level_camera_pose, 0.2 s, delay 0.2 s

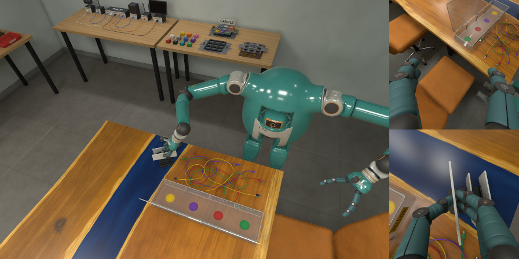R -221 1157 834, -53 84 -7, -11 1 99, 0, tips 0 -8 144, 12 7 146, -12 8 146. L 542 981 464, -67 70 -23, -31 1 95, 126, tips 0 75 145, 12 -74 147, -12 -74 147. Base. Camera 2017, -3 75 66, 100 4 0
R445789459447584493489501599000t500500500i500500500m500500500 L635745366433570477469501595126t500500500i500500500m500500500 B500500500

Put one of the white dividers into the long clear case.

R451780444448583482465498594000t500519489i500484492m500484492
